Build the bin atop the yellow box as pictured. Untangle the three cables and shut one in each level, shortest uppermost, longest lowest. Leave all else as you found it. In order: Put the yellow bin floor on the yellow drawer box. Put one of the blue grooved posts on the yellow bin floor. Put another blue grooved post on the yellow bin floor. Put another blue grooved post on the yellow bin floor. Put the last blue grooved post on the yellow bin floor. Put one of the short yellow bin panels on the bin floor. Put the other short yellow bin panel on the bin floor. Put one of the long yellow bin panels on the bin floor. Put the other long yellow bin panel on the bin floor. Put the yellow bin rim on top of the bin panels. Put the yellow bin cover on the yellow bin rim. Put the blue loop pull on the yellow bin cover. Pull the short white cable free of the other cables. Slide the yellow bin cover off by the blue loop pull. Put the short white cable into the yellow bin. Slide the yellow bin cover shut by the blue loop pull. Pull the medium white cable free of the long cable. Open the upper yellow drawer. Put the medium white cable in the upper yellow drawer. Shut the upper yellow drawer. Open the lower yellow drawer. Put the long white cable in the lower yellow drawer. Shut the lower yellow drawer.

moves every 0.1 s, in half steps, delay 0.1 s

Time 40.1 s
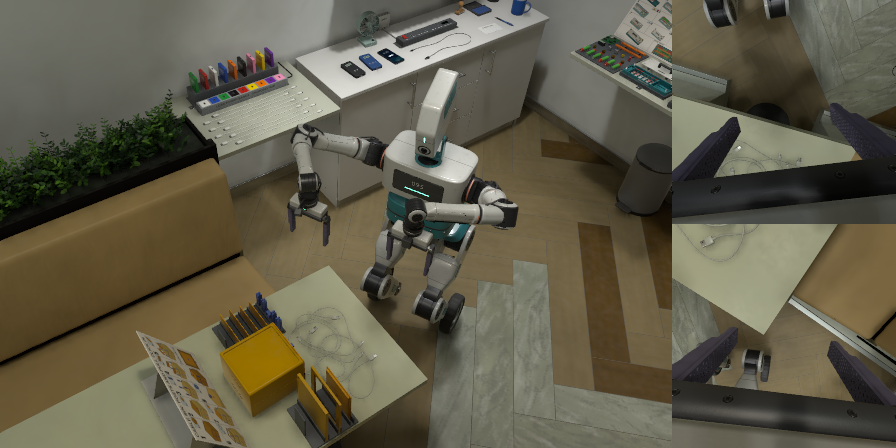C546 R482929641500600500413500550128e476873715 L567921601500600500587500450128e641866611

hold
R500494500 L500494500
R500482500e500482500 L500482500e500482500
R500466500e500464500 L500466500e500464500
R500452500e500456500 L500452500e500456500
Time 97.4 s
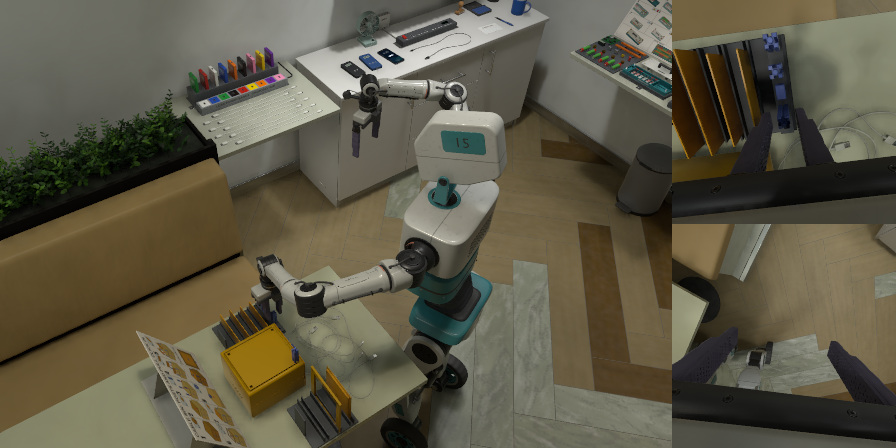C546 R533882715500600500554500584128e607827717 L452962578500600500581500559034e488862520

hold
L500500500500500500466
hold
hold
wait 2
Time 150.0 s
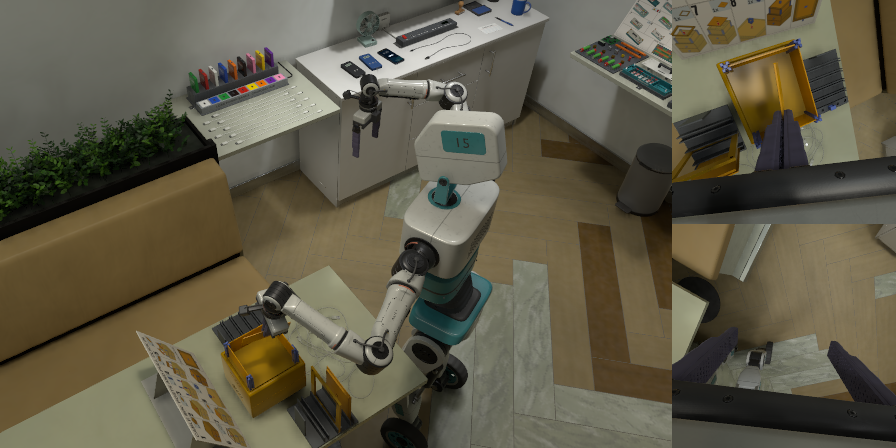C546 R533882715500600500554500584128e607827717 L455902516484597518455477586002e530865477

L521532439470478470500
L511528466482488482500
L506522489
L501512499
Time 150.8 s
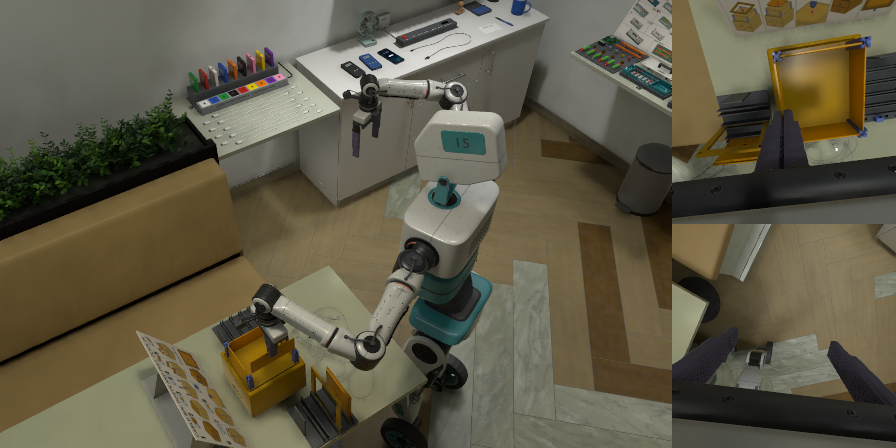C546 R533882715500600500554500584128e607827717 L459910506500600500442500582002e526862479

L497516497500500503500
L499514499
L500514500
L500512500
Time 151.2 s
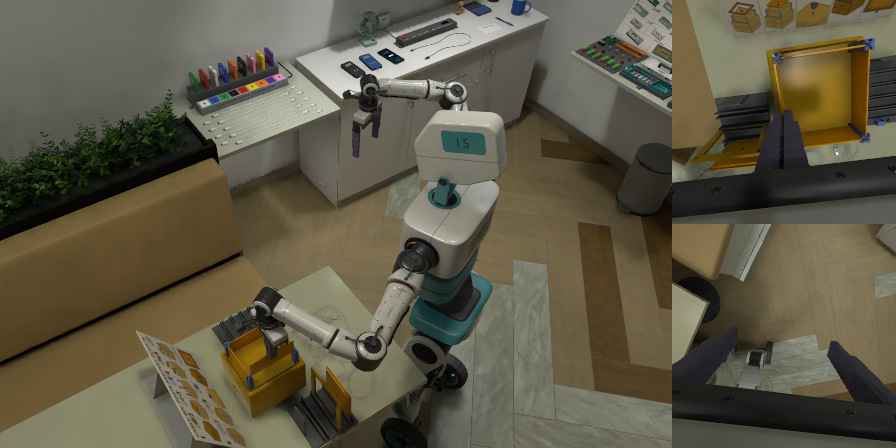C546 R533882715500600500554500584128e607827717 L458913506499600500442499581002e527863478

L500508500
hold
hold
hold
L500522500
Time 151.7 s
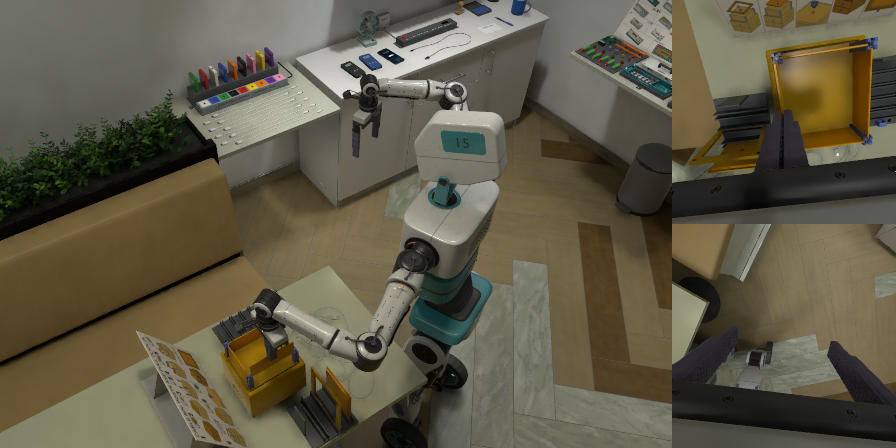C546 R533882715500600500554500584128e607827717 L458914506499600500442499581002e527863478

L500546500e506508500
L501554499
L500550500
L501538501
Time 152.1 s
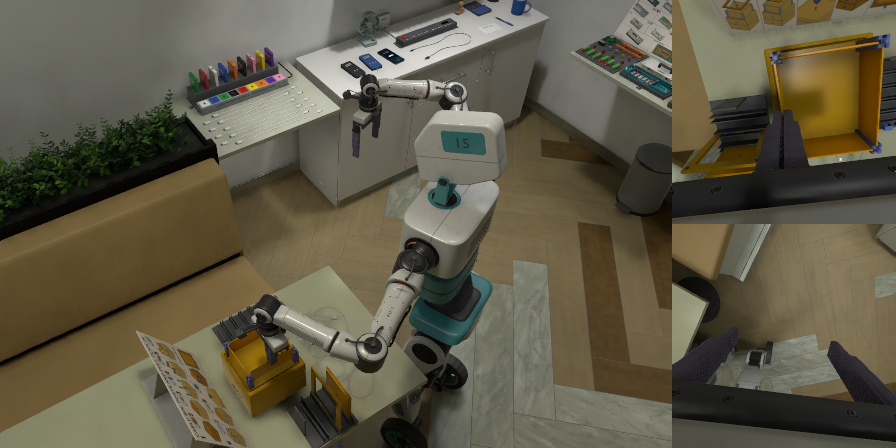C546 R533883715500600500554500584128e607827717 L458922506499600500442499581002e528864478

L501524501500500500522
L500512500
L500504500
hold
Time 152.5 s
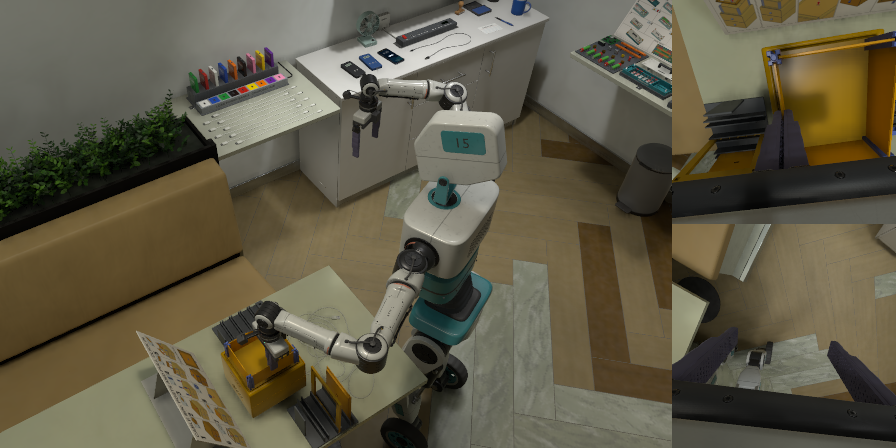C546 R533882715500600500554500584128e607827717 L458928506499600500442499581002e529863478

hold
hold
L500494500
L500464503
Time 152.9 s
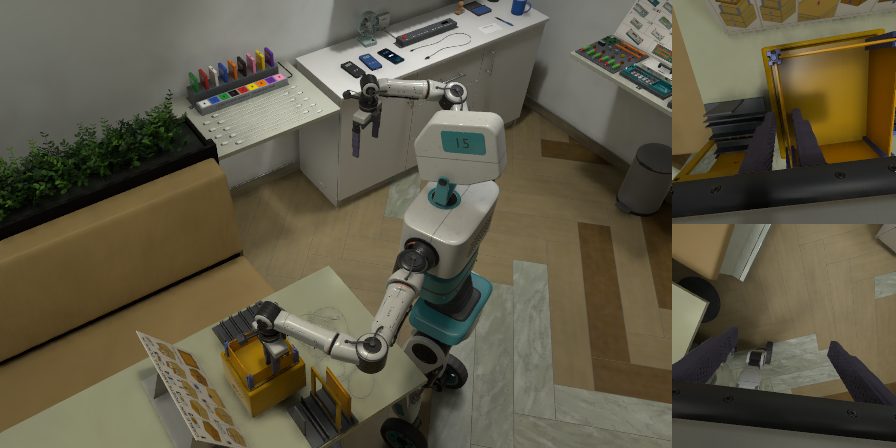C546 R533882715500600500554500584128e607827717 L458928506499600500442499581024e529863478

L499434507501502501510
L496436527510520504500
L490452547518538510500
L487466558523548514500
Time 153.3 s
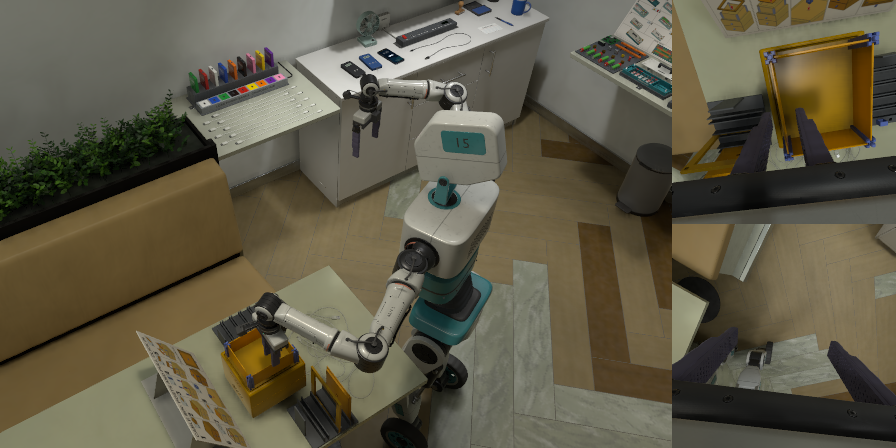C546 R533882715500600500554500584128e607827717 L458918508498600503447496585034e528863478

L486472562524552516500
L487474564523552517500e497508503
L488476562524550518500e499510501
L490478561524550518500e500506500
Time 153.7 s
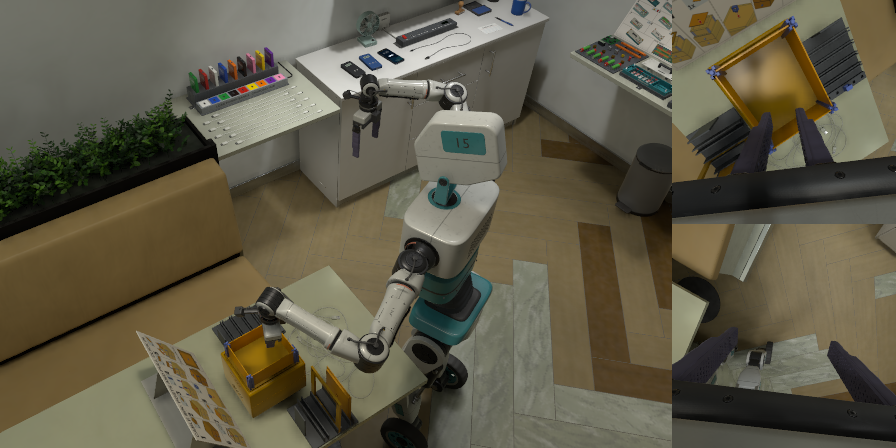C546 R533882715500600500554500584128e607827717 L455911521491597522483477596034e528864478

L491480559524550518500e499504501
L491484559525550520500
L493486558527550521500
L494492557525550523500
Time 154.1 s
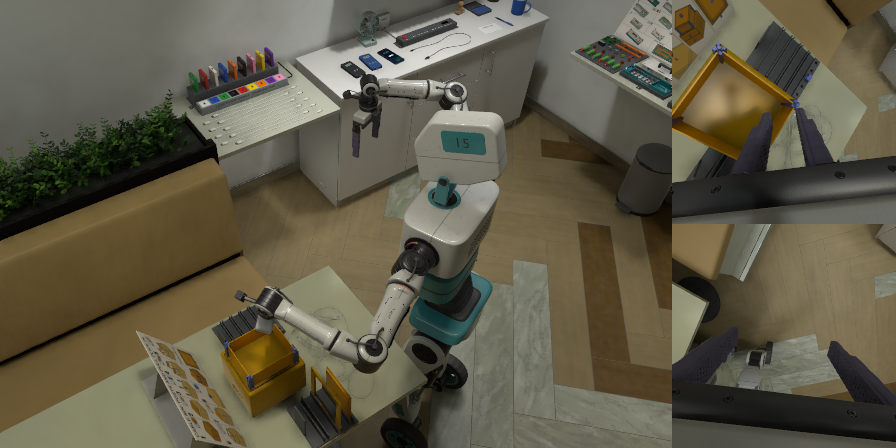C546 R533882715500600500554500584128e607827717 L453907535490590543523460589034e527865478

L496494555525548523500
L497498554528548523500
L497498554530546524500
L500500554528546526500
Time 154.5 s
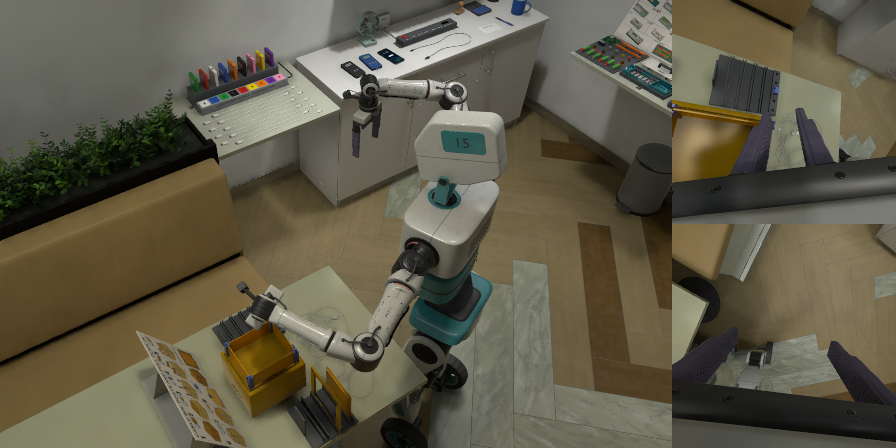C546 R533882715500600500554500584128e607827717 L452905547496578563560452564034e525865479

L501500555527546527500
L503500557528544528500
L504500558528544528500
L504500558527544530500
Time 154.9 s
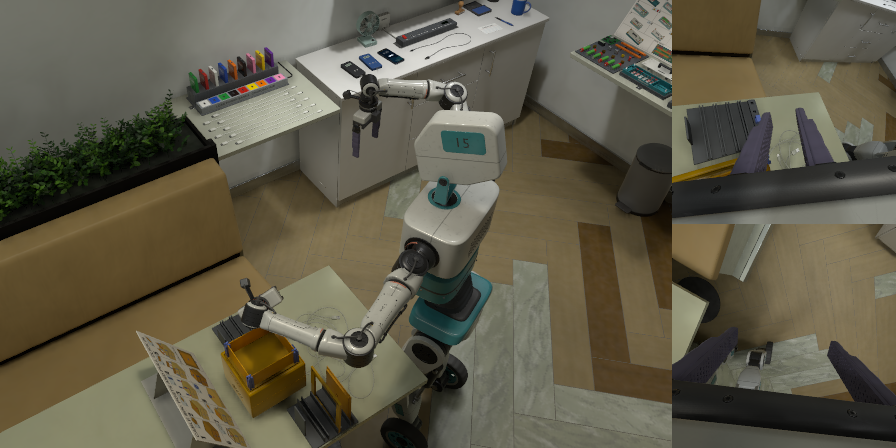C546 R533882715500600500554500584128e607827717 L452905559506563578585456529034e519863482

L505498559525544531500
L508494562525542534500
L508492565525542534500
L510492567525542534500
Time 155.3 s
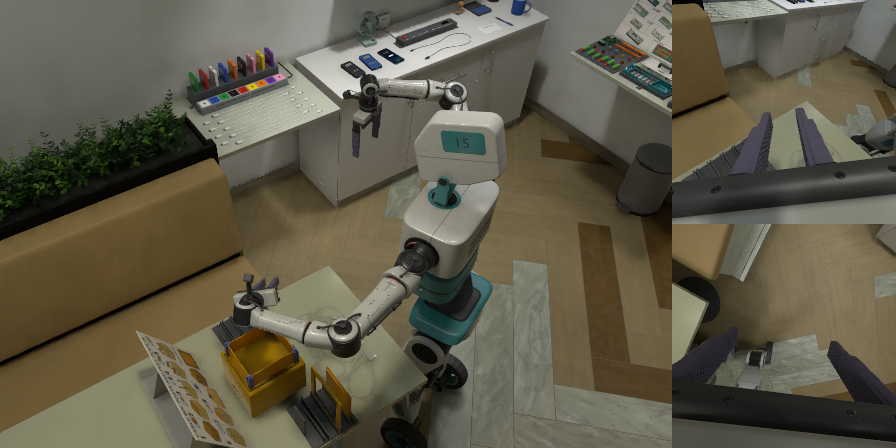C546 R533882715500600500554500584128e607827717 L453905572520550585597475492034e510861489

L508492562525538531500e456494546
L507494538517522520500e476496530
L503498511e490498510
L500498500501500501500e500500500
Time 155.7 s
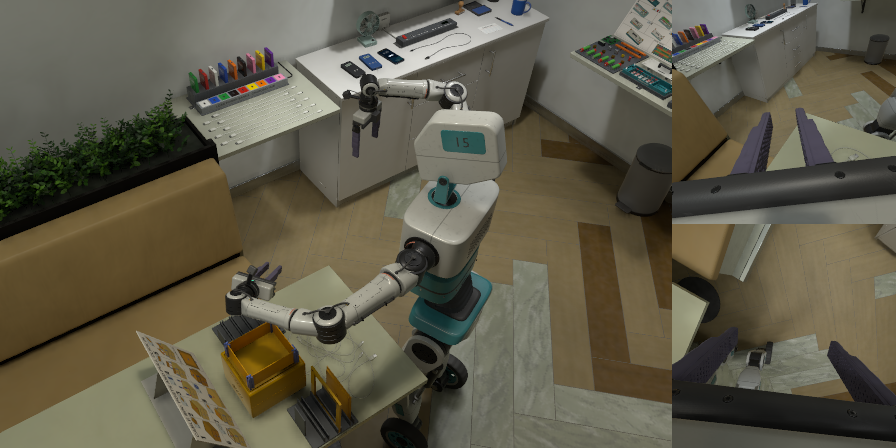C546 R533883715500600500554500584128e607827717 L455903584533541585594499465034e501860498

Le500498500
hold
hold
B500500501
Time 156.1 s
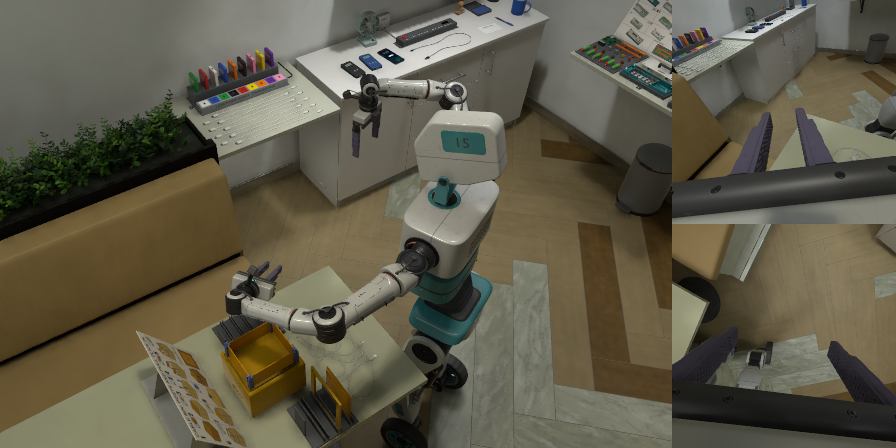C546 R533882715500600500554500584128e607827717 L455903584533540585593500464034e501860498

B500500505
B500500513
B500500524
R499500499 L500502497 B500500534
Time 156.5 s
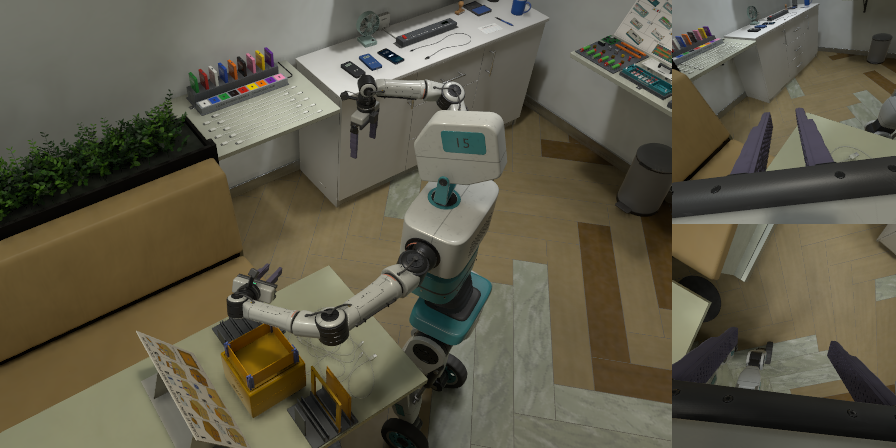C546 R530883713500600500552500585128e605827717 L455903580530541586594500467034e503860496

R497500497 B500500543
L500500497 B500500551
B500500558
B500500564
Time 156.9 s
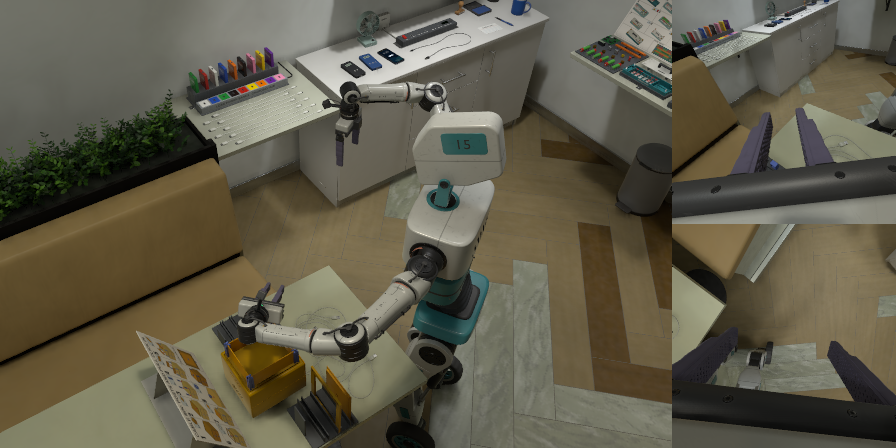C546 R513883702500600500540500592128e589827716 L459903560518540590598500480034e516860484

B500500570
R499500499 L501500499 B500500575
B500500578
B500500580
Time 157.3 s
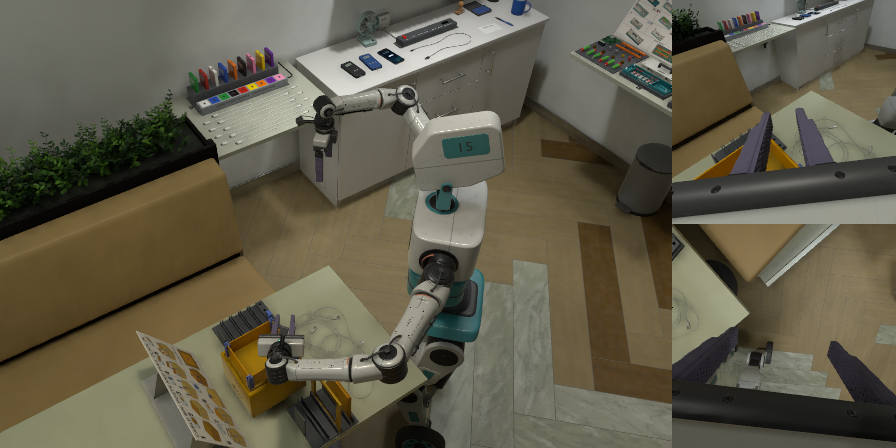C546 R489883676500600500516500599128e556827708 L471903525495540591600500505034e548860465

B500500580
B500500580
B500500578
B500500575
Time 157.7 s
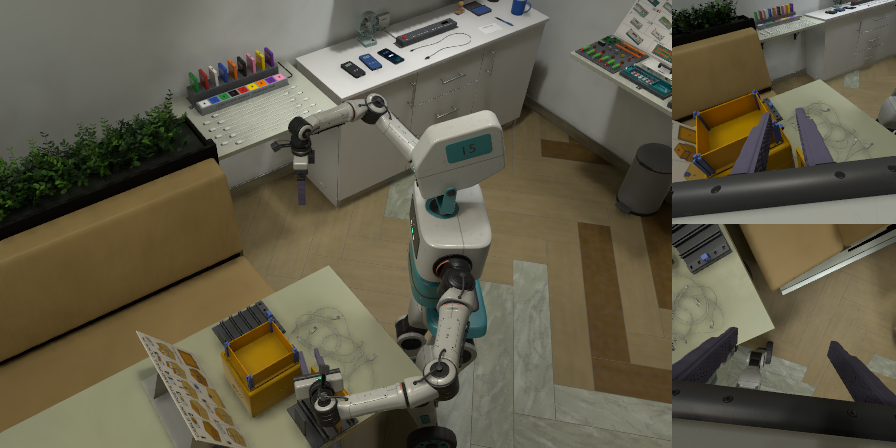C546 R474883650500600500495500600128e536827697 L489903499476540588596500526034e572860457

B500500570
B500500565
B500500559
L499500501 B500500552
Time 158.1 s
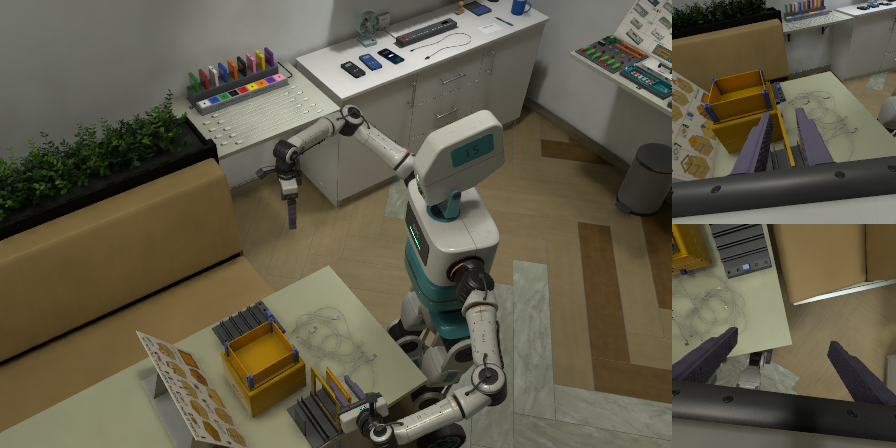C546 R465883622500600500474500597128e515827681 L511903477458540581589500546034e602860453

B500500543
R500500503 B500500534
L499500501 B500500525
B500500515
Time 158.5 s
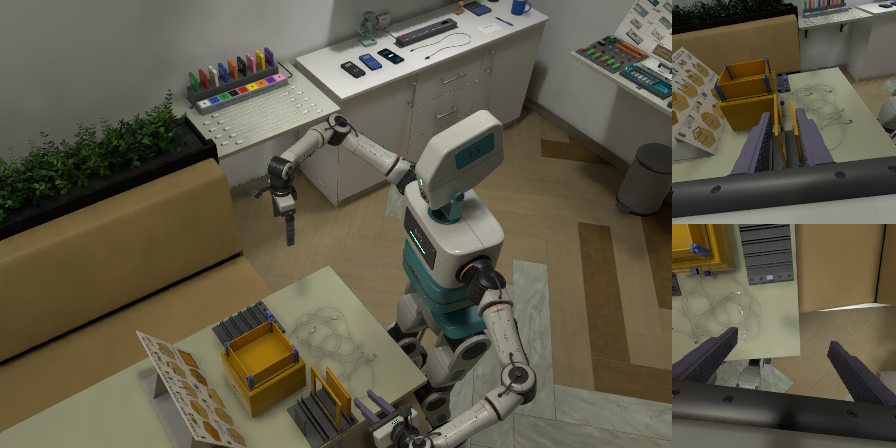C546 R462883605500600500463500593128e504827668 L525903467448540576583500556034e621860455

R500500503 L497500503 B501500506
B509500500
B519500499
B523500500
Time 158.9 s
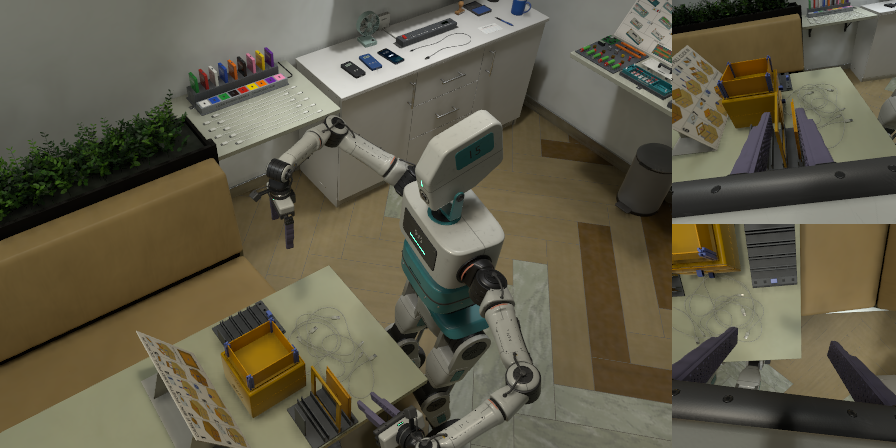C546 R461882602499600500461500592128e501827665 L525903465447540575582500558034e623860455

B515500500
hold
hold
hold
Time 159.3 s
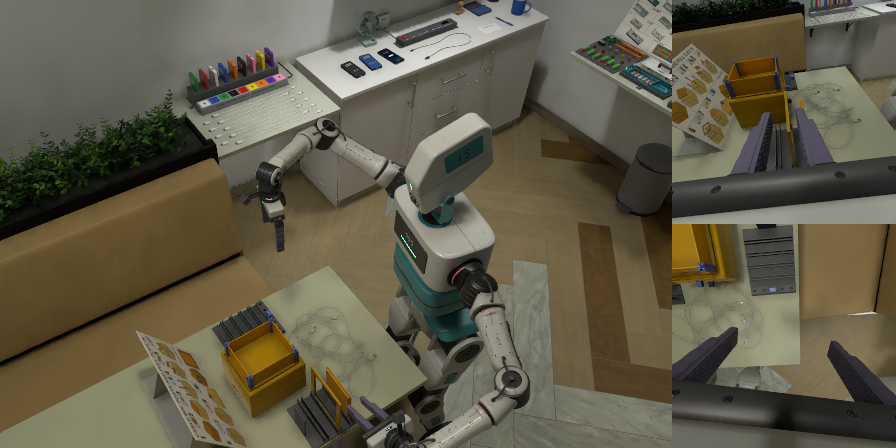C546 R455883600500600500461500592128e495827663 L520903463448540575582500557034e617860452

hold
hold
hold
hold
